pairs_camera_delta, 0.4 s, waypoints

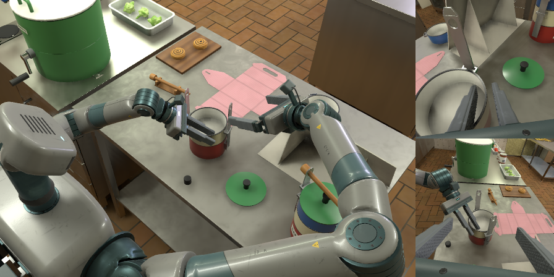R 124 -80 1137, -50 -14 85, 80 -46 40, 128. L 9 -5 1372, 76 41 50, 2 76 -65, 30. Base. Camera 1163, 1 -65 -76

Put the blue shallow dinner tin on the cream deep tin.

R: position x=+0 y=+0 z=+0 rotation rx=-0.1 ry=+0.0 rz=+0.0 | L: position x=-53 y=-54 z=-65 | base forward=+0 left=+0 turn_left=+0.0
